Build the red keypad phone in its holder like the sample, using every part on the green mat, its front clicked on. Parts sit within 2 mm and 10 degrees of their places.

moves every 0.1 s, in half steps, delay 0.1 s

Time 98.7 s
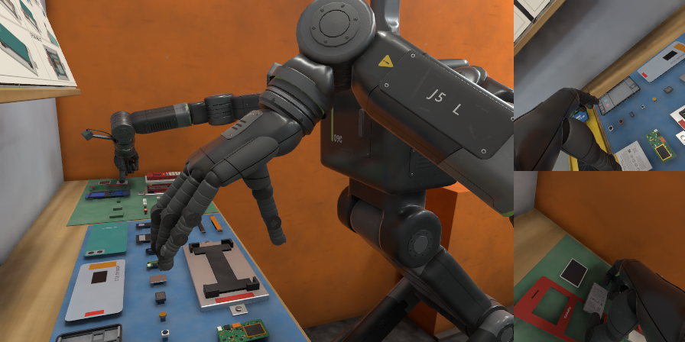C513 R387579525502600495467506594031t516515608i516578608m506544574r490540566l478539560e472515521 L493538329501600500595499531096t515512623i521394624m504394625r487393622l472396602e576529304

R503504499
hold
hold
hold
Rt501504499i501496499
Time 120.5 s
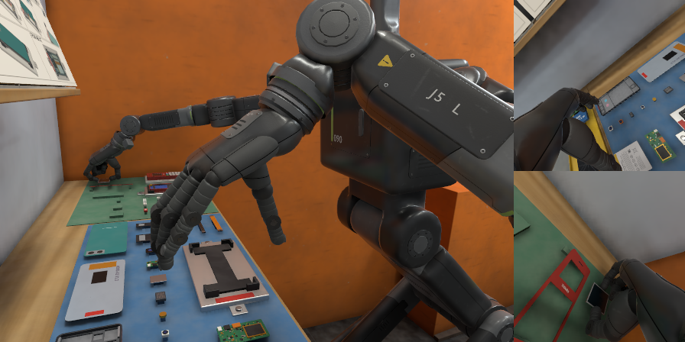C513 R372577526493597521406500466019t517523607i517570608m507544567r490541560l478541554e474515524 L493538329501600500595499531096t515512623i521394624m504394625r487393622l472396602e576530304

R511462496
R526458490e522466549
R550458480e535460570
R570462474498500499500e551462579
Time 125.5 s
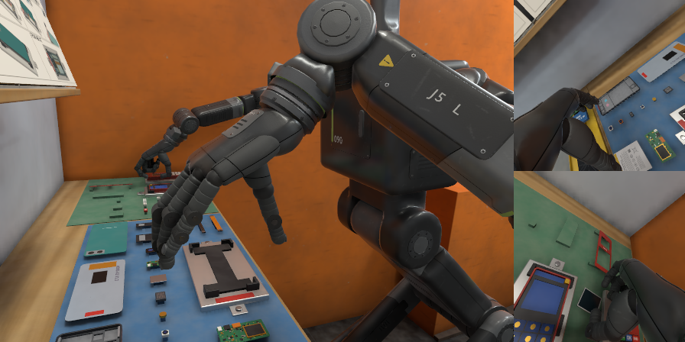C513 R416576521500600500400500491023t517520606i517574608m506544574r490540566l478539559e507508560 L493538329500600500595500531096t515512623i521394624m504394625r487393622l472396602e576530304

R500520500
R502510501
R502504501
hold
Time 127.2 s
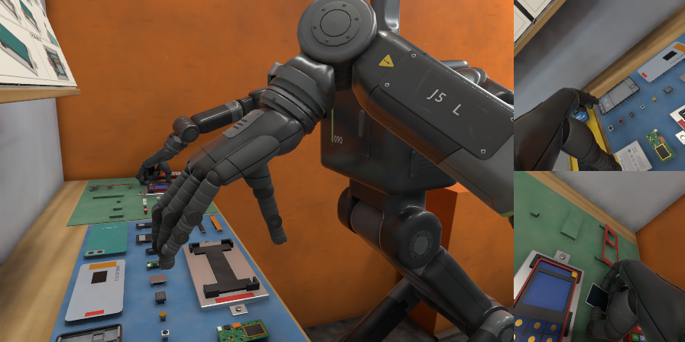C513 R416581521500600500400500491018t517523606i517570608m506544568r490540561l478540555e506508560 L493538329500600500595500531096t515512623i521394624m504394625r487393622l472396602e576530304

hold
Rm500500499r500501499
R500500500
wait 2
R501492498
R501484498
R500474500
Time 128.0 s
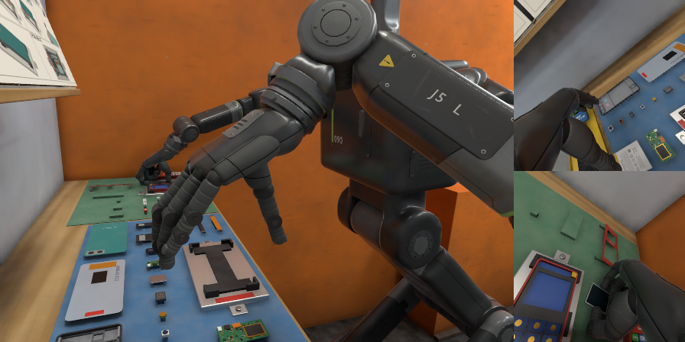C513 R416580521500600500400500491018t517523606i517570608m506544567r490542559l478540554e506508560 L493538329500600500595500531096t515512623i521394624m504394625r487393622l472396602e576530304

R501468498
R503464493498494499500
R509462484499488497500
R522462464501482498500
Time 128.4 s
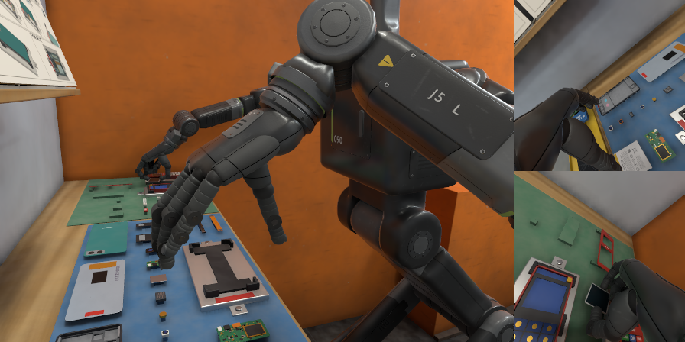C513 R417574520500600500401500489018t517523606i517570608m506544567r490542559l478540554e508507561 L493538329500600500595500531096t515512623i521394624m504394625r487393622l472396602e576530304

R533466444501478498500
R539480434501476498500
R537494435501478498500
R527508453501482498500
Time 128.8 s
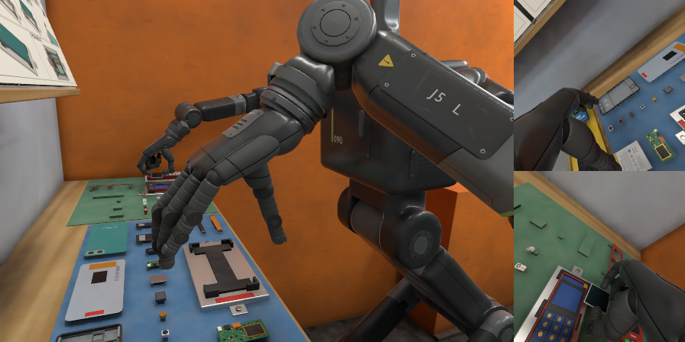C513 R423568509501600501404501474018t517523606i517570608m506544567r490542559l478540554e508506561 L493538329500600500595500531096t515512623i521394624m504394625r487393622l472396602e576530304

R517514470498488499500
R508510486498494499500
hold
hold
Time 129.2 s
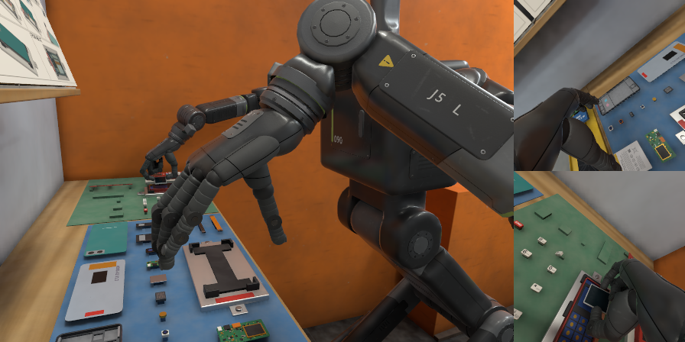C513 R426571503502600501406502467018t517523606i517570608m506544567r490542559l478540554e508507561 L493538329500600500595500531096t515512623i521394624m504394625r487393622l472396602e576530304

hold
R502504501490498498500
R503512503481498494500
R501516507475500492500
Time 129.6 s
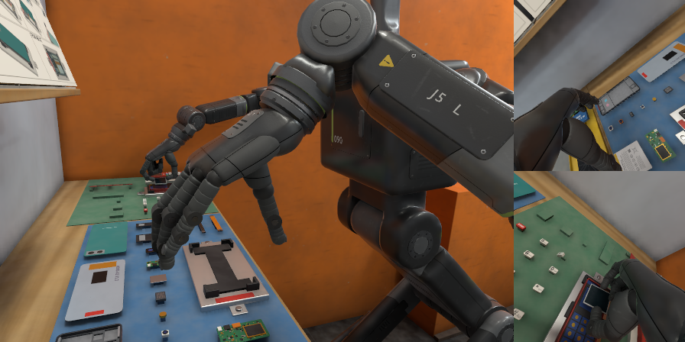C513 R426572503503600496406501466018t517523606i517570608m506544567r490542559l478540554e508507561 L493538329500600500595500531096t515512623i521394624m504394625r487393622l472396602e576530304

R501514507476500494500
R500510504484500497500
R502508501
R501506498
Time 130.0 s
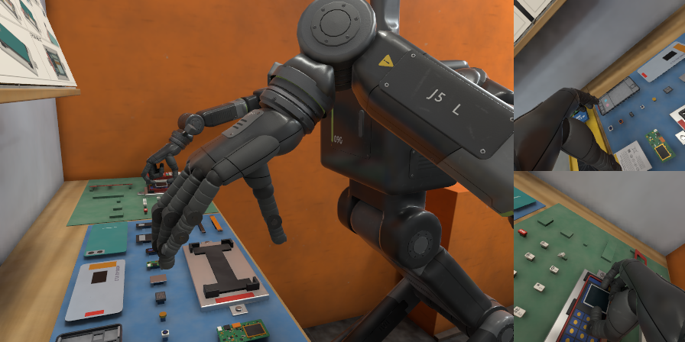C513 R427575504507598482406500466018t517523606i517570608m506544567r490542559l478540554e510507562 L493538329500600500595500531096t515512623i521394624m504394625r487393622l472396602e576530304

R501504498
hold
R501500498
R499500497
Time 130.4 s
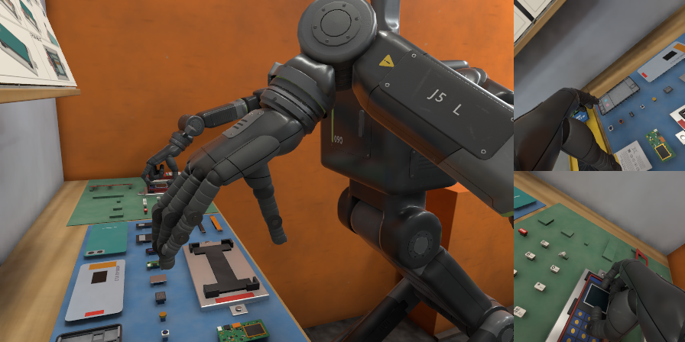C513 R427575504507598482406500466018t517523606i517570608m506544567r490542559l478540554e510507562 L493538329500600500595500531096t515512623i521394624m504394625r487393622l472396602e576530304

R498502495t500502499
Rt500501500i500499500
Rt500499500i500501500
Rt500498500i500502500
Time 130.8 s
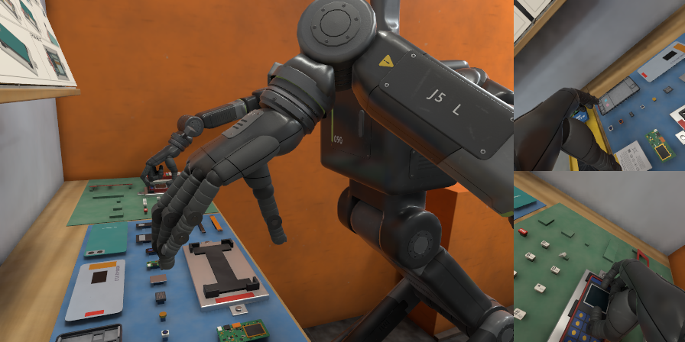C513 R426576503507598482406500465020t517522606i517571608m506544567r490542559l478540554e509508561 L493538329500600500595500531096t515512623i521394624m504394625r487393622l472396602e576530304

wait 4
R501490498
R502482496t500503500i500497500m500500508r500499507l500499506
R507474488504502502500t501508500i501492500
R517474475507504505500i500497500
